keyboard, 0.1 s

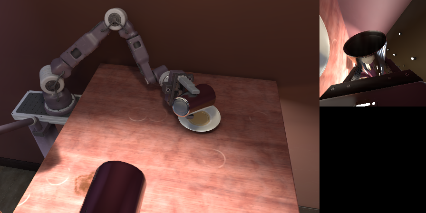R 88 578 610, 35 -25 -91, 18 -93 32, 71. Camera 722, -1 70 72, 100 1 0

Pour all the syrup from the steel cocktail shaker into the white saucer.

> a7 f5 s2 i3 e1 l5 x10
